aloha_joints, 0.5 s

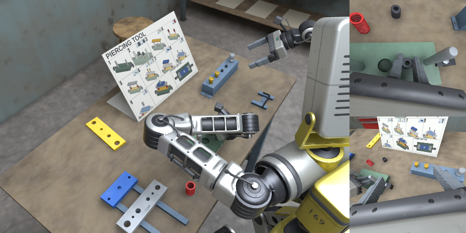R joints 95 66 -71 112 -76 55 -5, 490 -170 230, 52 64 -57, 78 -63 0, 110. L joints 94 23 -100 134 -130 103 119, 387 69 48, 67 11 -73, 15 -99 0, 22. Torso joints 353. Base. Camera -149 554 879, 58 -35 -73, -51 -86 0
[1.648, 0.399, -1.742, 2.342, -2.266, 1.800, 2.069, 0.20, 1.653, 1.160, -1.245, 1.946, -1.319, 0.962, -0.080, 1.00, 0.353, 0.000, 0.000, 0.000]

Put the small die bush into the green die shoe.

[1.645, 0.401, -1.756, 2.344, -2.279, 1.788, 2.067, 0.31, 1.649, 1.162, -1.247, 1.949, -1.321, 0.957, -0.081, 1.00, 0.355, 0.000, 0.000, 0.000]
